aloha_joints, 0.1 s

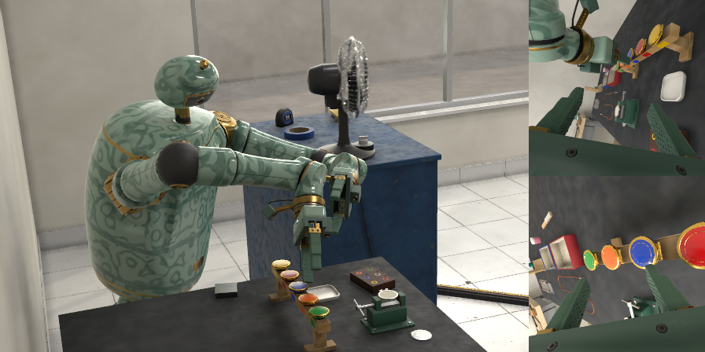R joints 142 39 -127 103 117 -120 64, 598 -357 121, 22 -65 -73, -43 60 -67, 69. L joints 85 21 -65 94 -85 38 -130, 578 -117 153, 10 -98 -17, -12 16 -98, 80. Torso joints 152. Camera 1091 -1822 832, -35 88 -31, 93 35 -6
[1.476, 0.361, -1.129, 1.638, -1.485, 0.659, -2.261, 0.73, 2.470, 0.685, -2.218, 1.790, 2.048, -2.088, 1.125, 0.63, 0.152]

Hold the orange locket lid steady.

[1.472, 0.357, -1.124, 1.631, -1.478, 0.660, -2.271, 0.48, 2.442, 0.701, -2.223, 1.789, 2.001, -2.072, 1.119, 0.27, 0.151]
